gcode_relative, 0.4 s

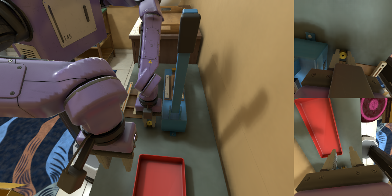R 487 -338 185, 0 0 -100, -96 -28 0, 40. L 453 -86 16, 0 0 -100, -96 -29 0, 24. Base. Camera 624 -451 524, -32 67 -67, 91 40 -4

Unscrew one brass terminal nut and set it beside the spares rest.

T2 G91 G1 X0.6 Y-0.3 Z-2.2 A0.0 B0.0 C0.0 S34.6
